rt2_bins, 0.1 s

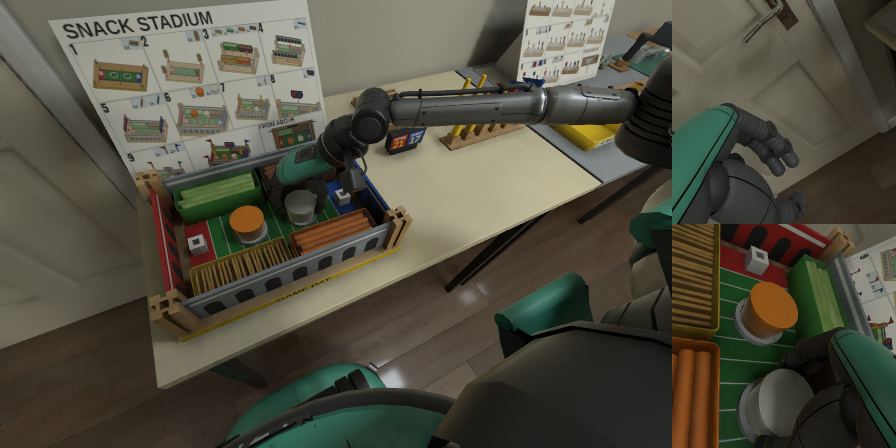R 440 -136 47, -1 1 -100, 50 87 0, 47, tips 15 13 124, 24 76 126, 6 75 126, -10 43 56, -22 42 51. L 401 420 292, -2 -2 -100, -100 0 2, 22, tips 15 -28 124, 24 -65 126, 6 -65 126, -10 -40 66, -21 -39 59. Base. Head -26 48. Camera 133 -34 461, 48 -29 -82, -43 -90 7

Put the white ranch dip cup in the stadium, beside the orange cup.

0 128 128 130 128 128 128 120 128 128 128 128 129 128 128 128 128 128 128 128 128 128 128 128 128 128 128 128 128 196 128 128 128 128 128 128 128 128 128 128 128 128 128 128 128 128 128 128 128 128
